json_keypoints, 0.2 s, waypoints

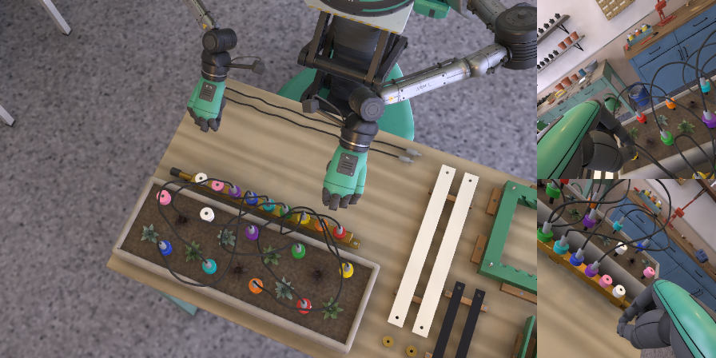R 530 -186 125, 8 -1 -100, 100 3 8, 0, tips 15 42 124, 16 53 126, 6 44 74, -10 40 66, -22 39 59. L 652 153 263, 23 -6 -97, -97 -13 -22, 0, tips 15 -40 124, 17 -51 125, 7 -43 70, -10 -40 62, -21 -39 56. Base. Camera 1035 269 1413, -31 -20 -93, -40 92 -7
{"right": {"points": [519.7, -184.6, 244.6, 519.8, -186.5, 124.2, 539.7, -185.9, 125.9], "thumb": [14.6, 42.0, 124.4], "index": [16.4, 52.8, 125.8], "middle": [6.4, 43.7, 73.7], "ring": [-9.7, 40.2, 65.7], "little": [-21.6, 38.8, 59.2]}, "left": {"points": [625.3, 160.4, 379.1, 642.8, 151.4, 260.3, 662.2, 154.0, 264.7], "thumb": [14.8, -40.2, 124.4], "index": [16.9, -51.2, 125.5], "middle": [6.6, -43.5, 69.9], "ring": [-9.6, -40.2, 62.0], "little": [-21.4, -39.3, 56.3]}, "base": [0.0, 0.0, 0.000]}

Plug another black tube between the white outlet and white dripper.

{"right": {"points": [504.5, -177.3, 236.7, 502.9, -194.7, 117.5, 522.9, -194.1, 118.9], "thumb": [15.7, 47.6, 122.5], "index": [17.3, 47.9, 123.9], "middle": [6.4, 43.7, 72.3], "ring": [-9.7, 40.2, 62.8], "little": [-20.7, 38.9, 56.3]}, "left": {"points": [601.9, 165.1, 368.5, 621.2, 174.9, 250.1, 640.5, 176.9, 255.1], "thumb": [15.1, -44.3, 122.8], "index": [16.8, -46.3, 124.0], "middle": [6.6, -43.4, 68.7], "ring": [-9.6, -40.7, 60.8], "little": [-21.3, -40.0, 55.2]}, "base": [0.7, 0.0, 0.000]}
